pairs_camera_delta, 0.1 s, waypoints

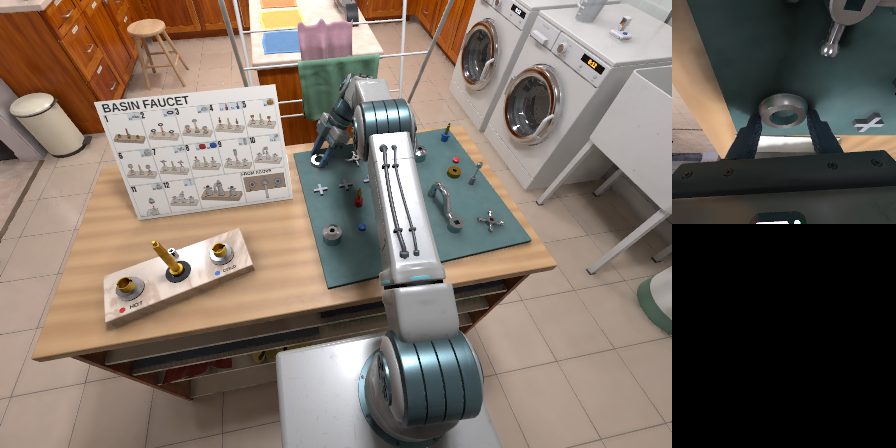R -53 -203 959, -47 68 56, 42 73 -54, 52. Base. Camera 682, 0 -59 -80

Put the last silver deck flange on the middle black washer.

position x=+0 y=-19 z=-26 rotation rx=+0.2 ry=-0.3 rz=-0.5 grip=-9 | base forward=+0 left=+0 turn_left=+0.0
